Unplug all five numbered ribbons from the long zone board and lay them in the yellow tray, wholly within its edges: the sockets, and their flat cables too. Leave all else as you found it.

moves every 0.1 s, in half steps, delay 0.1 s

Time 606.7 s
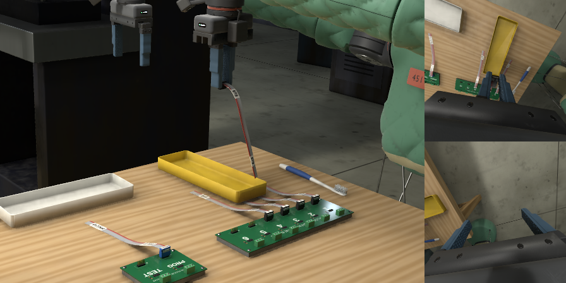C519 R458588648500600500440500580110e496550767 L508582567500600500571500570017e616547504

Le488500509
hold
L504496499500500500500
L504496499
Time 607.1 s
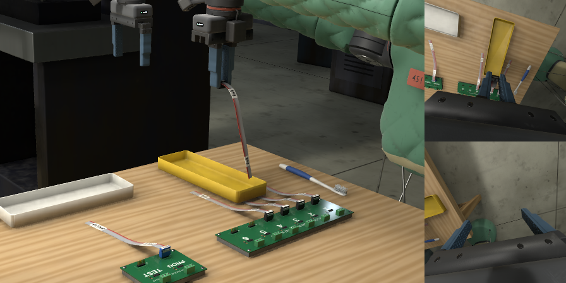C519 R458588648500600500440500580110e496550767 L508582568500600500574500567017e616546504

L502500499
L501518504
L498540507
L488556519
L476564533
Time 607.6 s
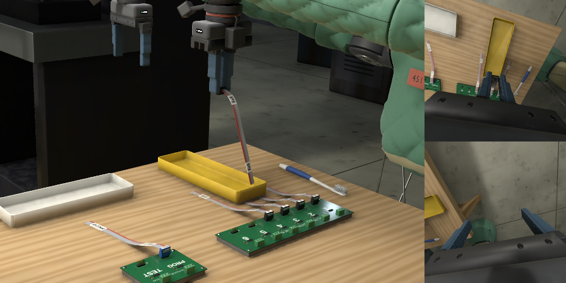C519 R458588648500600500440500580110e496550767 L508586569500600500574500567017e615549504

L464564547500502500500e445538531
L456560555e438534540
L456562555e439536542
L462568546e444538540
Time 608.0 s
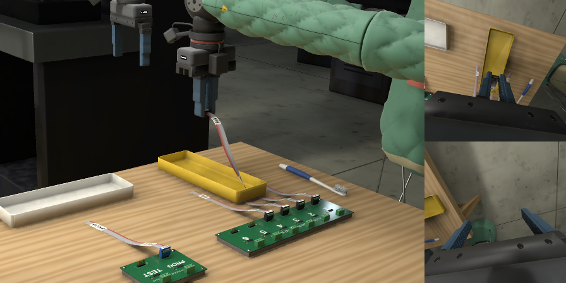C519 R458588648500600500440500580110e496550767 L500600578501600500575500566017e605555509

R504496499 L468572540
L473572536
L483566523
L493552511
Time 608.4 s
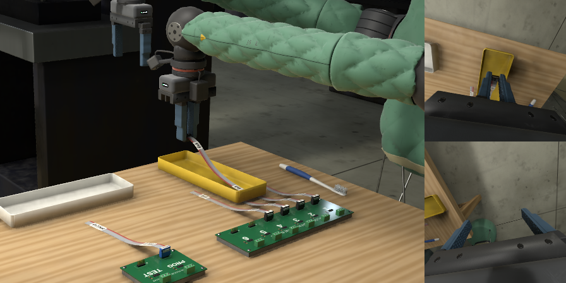C519 R458588648500600500440500580110e496550767 L492616587501600500575500566017e596563516

L500538504
L501530502e490518508
L502524499e490516508
L502518499500500500510
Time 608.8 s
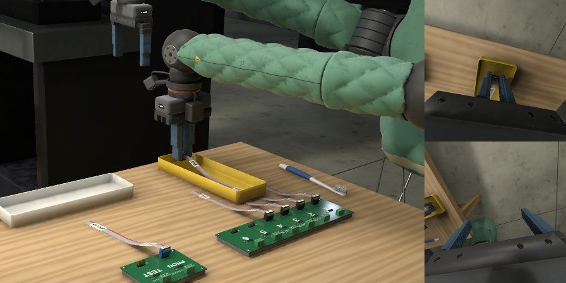C519 R458588648500600500440500580110e496550767 L490626589500600500575500566017e594568517

L503510501500500500504
hold
hold
hold
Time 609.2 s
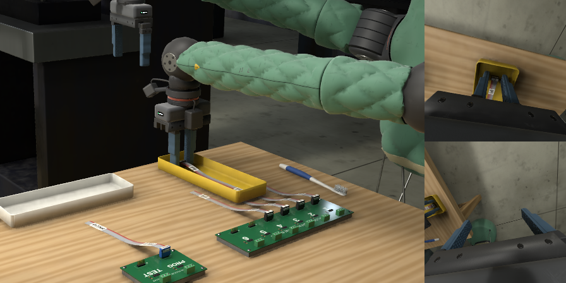C519 R458588648500600500440500580110e496550767 L490630589500600500575500566020e594569517

hold
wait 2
L504478499
L504458499501496502500
L506452493501486502500
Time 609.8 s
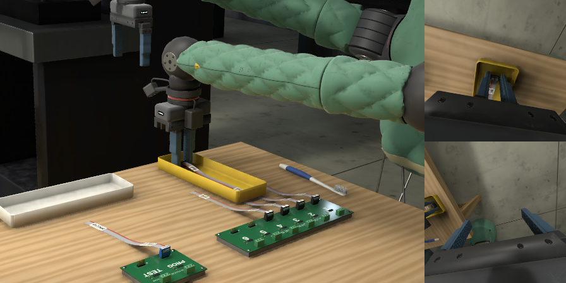C519 R458588648500600500440500580110e496550767 L491628589500600500575500566021e594569517

L510460486500474500509
L514470480500468500500e507486495
L517476477500462500500
L518480474500460500500
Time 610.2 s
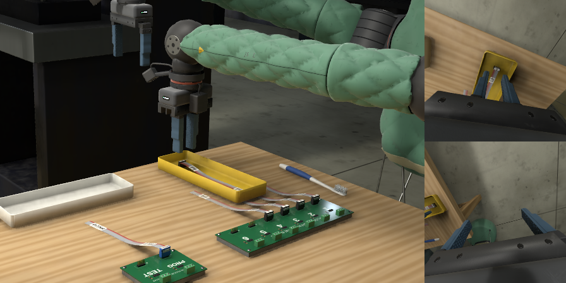C519 R458588648500600500440500580110e496550767 L492620587500600500563500577030e597564515

L519484471500460500500
L519486470500462500500
L519488471500462500500
L519490471500462500500e513500489
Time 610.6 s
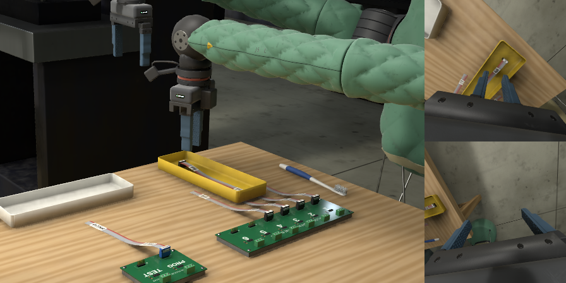C519 R458588648500600500440500580110e496550767 L495617581500600500538500593030e602562511

L519492470500462500500e515498488
L520492469500460500500e515500488
L520494469500460500500e515502488
L521494471500462500500e515502488
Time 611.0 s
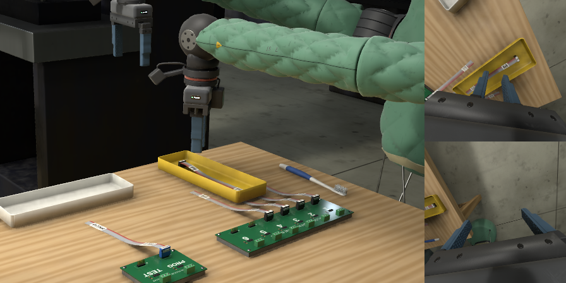C519 R458588648500600500440500580110e496550767 L499616574500600500509500600030e607561507

L521494471500462500500e517502487
L520494469500462500500e517504487
L519494471502462499500e517506487
L520494469502462499500e517506487
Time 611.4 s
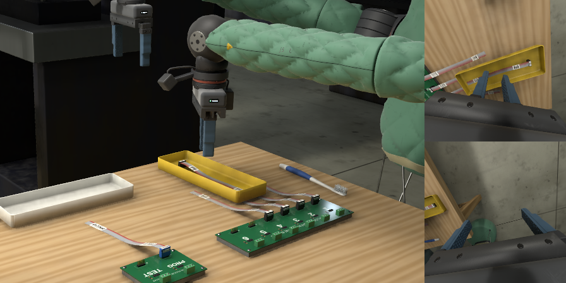C519 R458588648500600500440500580110e496550767 L503615568500600500480500598030e612559503

L520494469500462500500e519504487
L520496469500462500500e515502490
L520496469500460500500
L522498468500460500500
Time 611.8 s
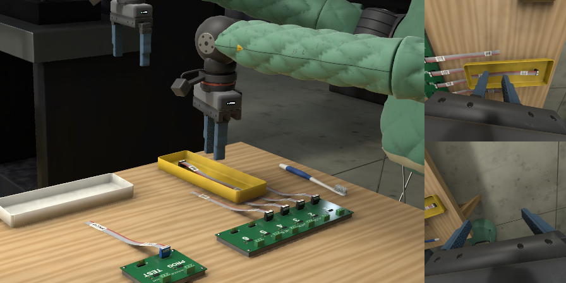C519 R458588648500600500440500580110e496550767 L507615561500600500454500589030e618558500

L520496469500462500500
L520498467500462500500
L520498469500462500500
L522498468500462500500
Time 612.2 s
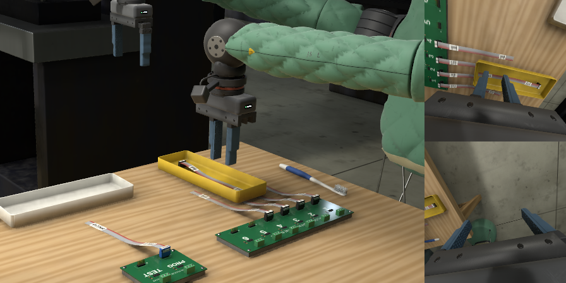C519 R458588648500600500440500580110e496550767 L511615555500600500430500571030e624558496

L521496471500462500500e516498492
L521496471500462500500
L520496469500462500500
L520500469500462500500
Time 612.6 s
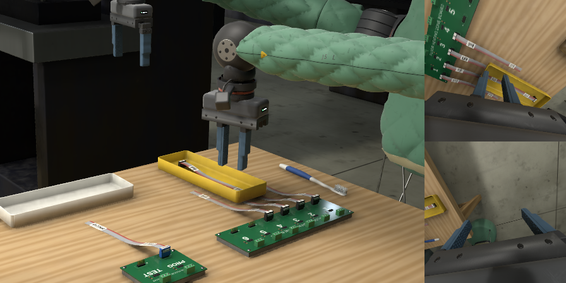C519 R458588648500600500440500580110e496550767 L515615548500600500412500548030e630557493

L520500469500460500500
L520500469500462500500
L520500469500462500500e516502492
L520500469500460500500e513496495
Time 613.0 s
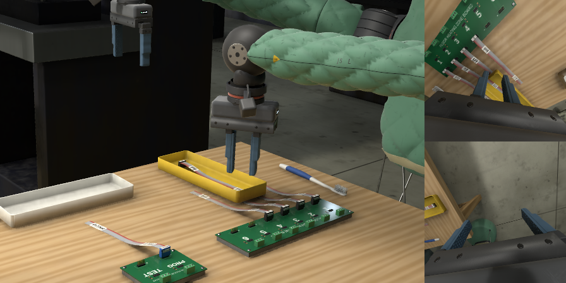C519 R458588648500600500440500580110e496550767 L519615541500600500402500521030e636558491

L519500471500460500500
L519502471500462500500
L520500469500462500500
L521502471500462500500
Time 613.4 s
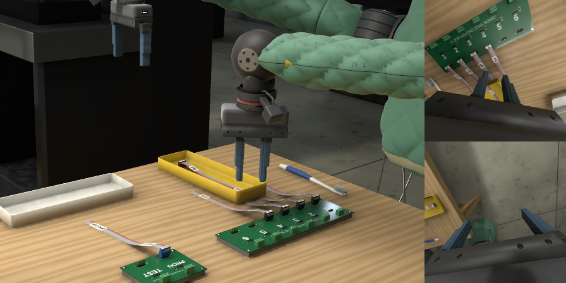C519 R458588648500600500440500580110e496550767 L523616535500600500400500492030e641557489

L519504471500462500500
L519504471500460500500
L519506471500460500500e511502496
L518510474500462500500
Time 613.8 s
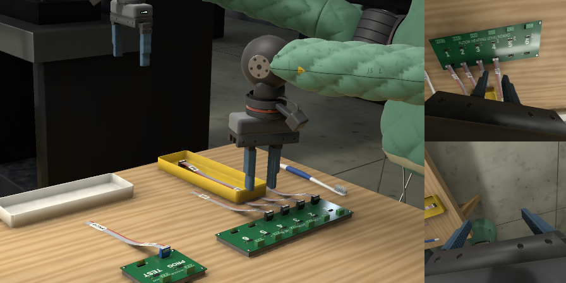C519 R458588648500600500440500580110e496550767 L527617529500600500407500463030e646557487

L516512475500462500500
L514516480500468500500
L510520486498474501500
L506526493498484501500
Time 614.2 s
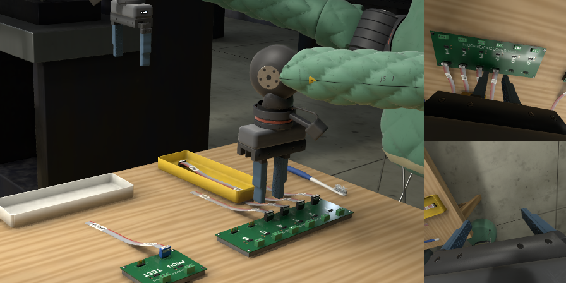C519 R458588648500600500440500580110e496550767 L530620524500600500421500439030e651558485

L504530499
L504524499
L504514499
L503506501
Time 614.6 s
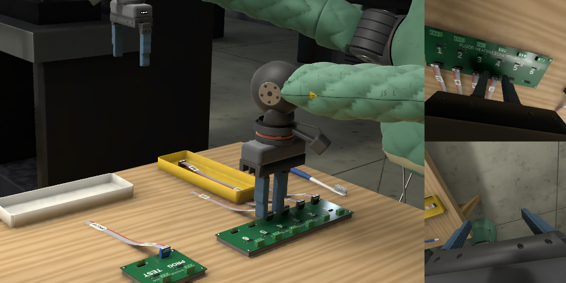C519 R458588648500600500440500580110e496551767 L530627523500600500425500434030e651561485

L503500501
hold
hold
L502496499500500500470
hold
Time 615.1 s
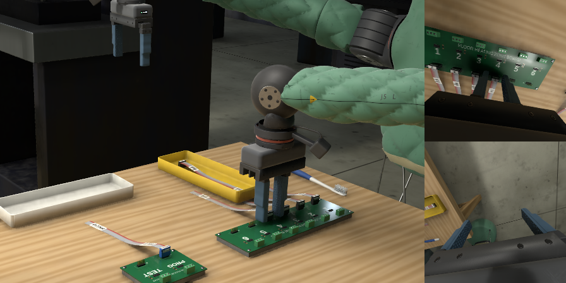C519 R458588648500600500440500580110e496551767 L530628523500600499425500434030e651561485

hold
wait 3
L502494499
L502488499
L502480499
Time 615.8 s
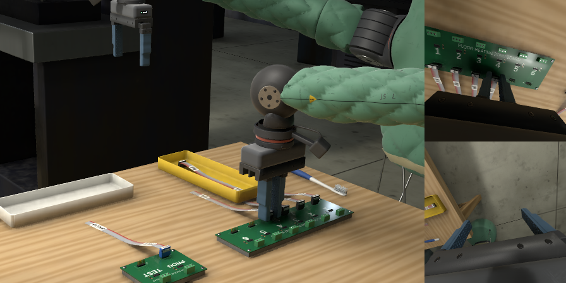C519 R458588648500600500440500580110e496551767 L530628523501600500425500434017e651561485

L502470499501500502500e489492504
L502454499e493480505
L503440501
L501430504
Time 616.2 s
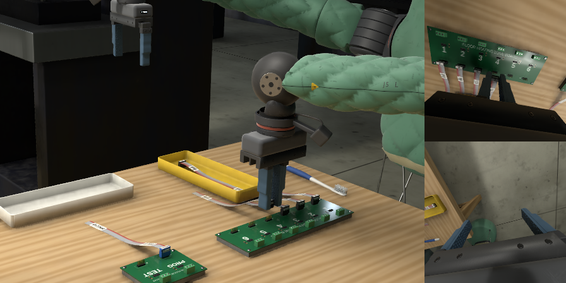C519 R458588648500600500440500580110e496550767 L530621523500600500425500434017e651558485

L498410507
L497400514e480462514
L492392524e473454519
L486400542e460458524
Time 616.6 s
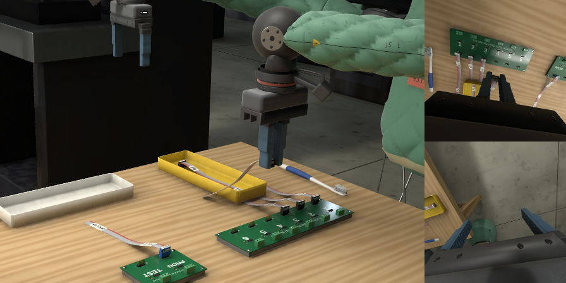C519 R458588648500600500440500580110e496550767 L529602525500600500425500434017e651551487

L477416558e447464528
L468436574e435470533
L465456588e427474538
L460472598e422478542
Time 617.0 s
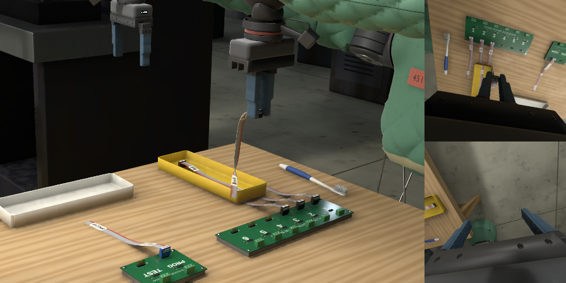C519 R458588648500600500440500580110e496550767 L523586539500600500425500434017e643541492

L459480601
L459486601
L460490598
L461494596e421494551
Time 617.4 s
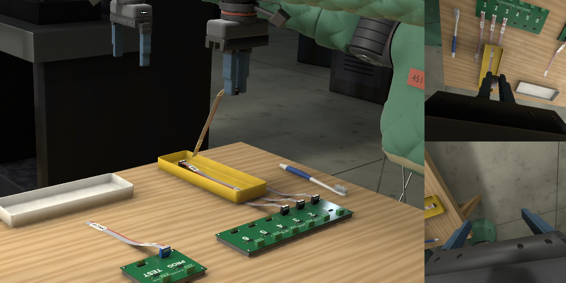C519 R458588648500600500440500580110e496550767 L513582560500600500425500434017e628536500

L466498587e428496548
L473498570e441500541
L481498547
L490496529
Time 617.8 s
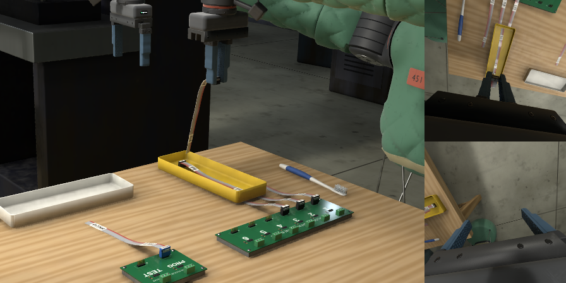C519 R458588648500600500440500580110e496550767 L506582577500600500425500434017e614534510

hold
hold
L504498499
hold
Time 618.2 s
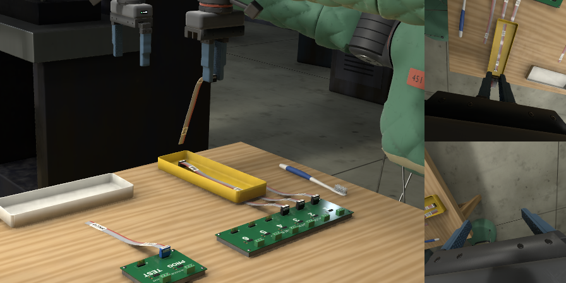C519 R458588648500600500440500580110e496550767 L505582580500600500425500434017e612533512

L504504499
L506522498
L509542490
L521560475
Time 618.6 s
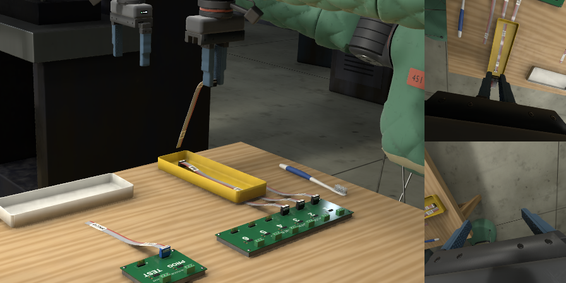C519 R458588648500600500440500580110e496550767 L505586579500600500425500434017e612535511

L532566460e520540469
L542564448e533540462
L545558445e537538463
L543564443
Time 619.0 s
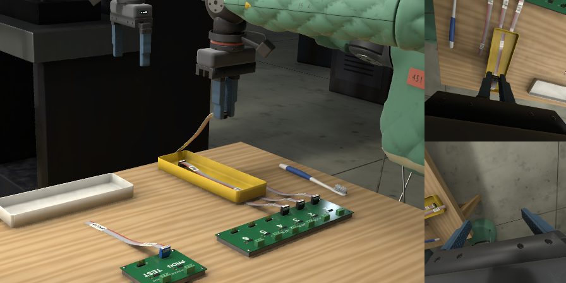C519 R458588648500600500440500580110e496550767 L512600570500600500425500434017e618541504

L538568452
L533574458
L530572465
L519560478e507534489
